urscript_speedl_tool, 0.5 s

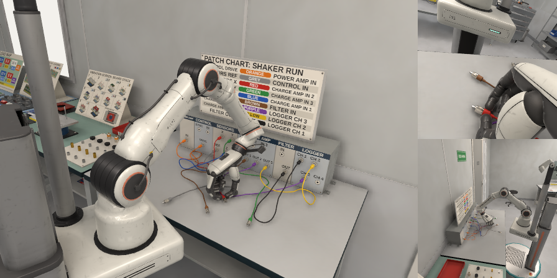R 77 707 993, 5 96 -27, -94 -4 -32, 0, tips 25 50 155, 26 81 157, 9 62 106, -14 57 94, -31 56 85. Base. Camera 705, 1 41 91, 100 -3 0

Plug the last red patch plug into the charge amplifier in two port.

speedl(in_tool([0.000, -0.001, -0.001, 0.00, 0.00, 0.00]), a=5)
rq_move(255)
set_thumb([0.006, 0.030, -0.016])
set_index([0.005, -0.024, -0.014])
set_middle([0.000, -0.001, -0.018])
set_ring([0.000, 0.000, -0.015])
set_little([0.002, 0.002, -0.013])
set_base([0.000, 0.000, 0.000])
